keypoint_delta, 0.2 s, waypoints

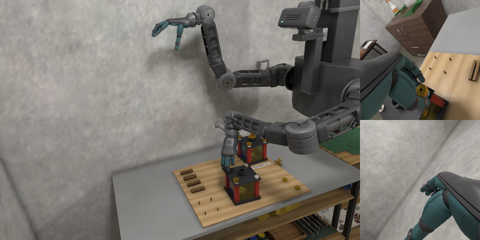R -77 121 1204, -58 80 -13, -78 -59 -19, 96, tips 15 -12 123, 21 106 124, 4 106 125, -13 107 122. L 151 682 1000, 0 100 0, 34 0 94, 33, tips 15 -23 125, 24 -71 125, 6 -70 125, -10 -40 66. Base. Camera 830, -4 39 92, 99 10 0

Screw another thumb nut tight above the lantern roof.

R500500500 L500500501496500490503500510t500493500i500505500m500505500r500500500 B500500500
